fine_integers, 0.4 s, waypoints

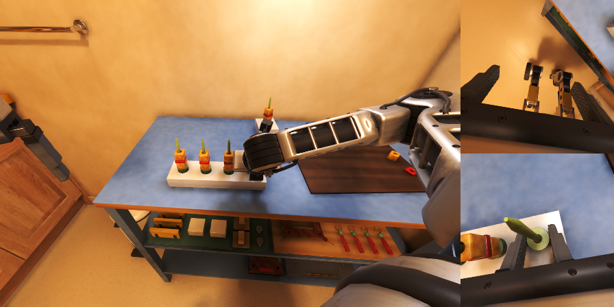R 424 -264 874, 53 -30 -79, -49 -87 0, 34. L 397 169 1053, 0 0 -100, 0 -100 0, 110. Camera 116 -38 1251, 68 -34 -65, -44 -90 0
42410,-26405,87393,27345,-7141,9360,3376,39728,16939,105350,-31415,-3,5,11000

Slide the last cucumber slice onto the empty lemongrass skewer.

42378,-26375,87473,27356,-7144,9343,4876,39723,16933,105360,-31416,-1,3,11000
